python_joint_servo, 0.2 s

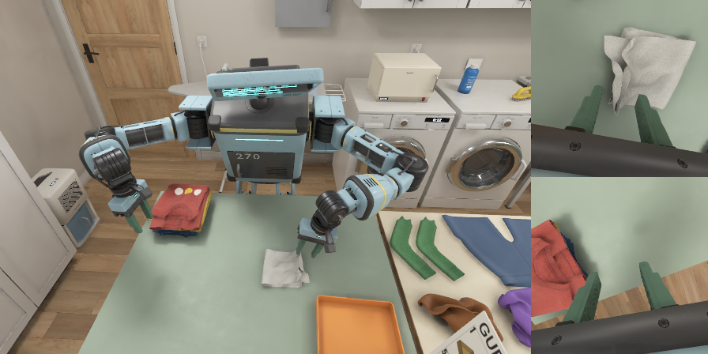R joints 120 61 -77 103 101 -99 -36, 491 -323 209, 3 14 -99, 98 -18 1, 49. L joints 109 50 -86 112 92 -76 60, 472 172 81, 1 -27 -96, -2 -96 27, 41. Torso joints 415. Base. Camera 1082 93 869, -78 -6 -62, -7 100 -1
right.servo_j([2.102, 1.065, -1.351, 1.789, 1.757, -1.729, -0.630])
right.gripper.move(0.049)
left.servo_j([1.898, 0.864, -1.498, 1.948, 1.609, -1.332, 1.046])
left.gripper.move(0.041)
torso.move(0.415)
base.move(0.000, 0.000, 0.000)

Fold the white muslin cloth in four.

left.servo_j([1.932, 0.785, -1.534, 1.942, 1.558, -1.418, 1.125])
